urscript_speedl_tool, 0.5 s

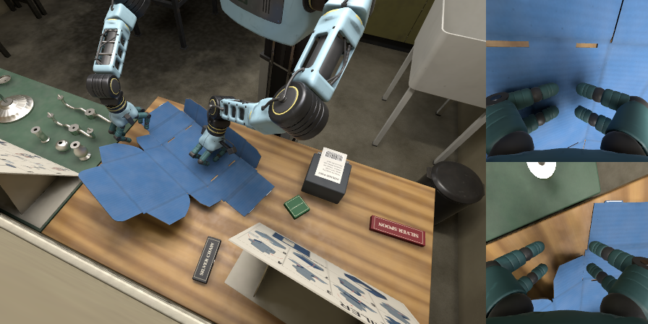R -377 742 606, 6 100 6, 69 -9 71, 57, tips 19 -37 119, 19 37 119, -19 37 119, -19 -37 119. L -122 773 500, -30 92 -27, -61 -40 -69, 20, tips 19 18 109, 19 -18 108, -19 -19 109, -19 18 109. Base. Camera 776, 0 84 54, 100 0 0

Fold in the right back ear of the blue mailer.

speedl(in_tool([-0.024, 0.030, 0.033, 0.01, -0.01, 0.00]), a=5) # right
rq_move(124) # right
set_thumb([0.000, 0.000, 0.000]) # right
set_index([0.000, 0.000, 0.000]) # right
set_middle([0.000, 0.000, 0.000]) # right
set_ring([0.000, 0.000, 0.000]) # right
speedl(in_tool([0.000, 0.000, 0.000, 0.00, 0.00, 0.00]), a=5) # left
rq_move(167) # left
set_thumb([0.000, 0.000, 0.000]) # left
set_index([0.000, 0.000, 0.000]) # left
set_middle([0.000, 0.000, 0.000]) # left
set_ring([0.000, 0.000, 0.000]) # left
set_base([0.000, 0.000, 0.000])
